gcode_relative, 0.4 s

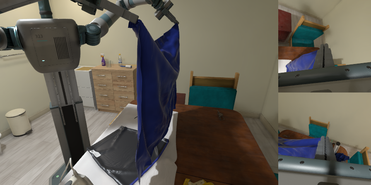R 699 250 1482, 48 75 -45, 84 -54 0, 2. L 219 816 1487, 3 80 -60, 52 50 69, 2. Camera 1193 14 1446, -83 41 -36, 46 89 -4

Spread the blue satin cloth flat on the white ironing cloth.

T1 G91 G1 X1.1 Y-1.1 Z0.4 A0.0 B0.0 C0.0 S0.0
T2 G91 G1 X-0.7 Y1.0 Z-0.4 A0.0 B-0.3 C0.1 S0.3
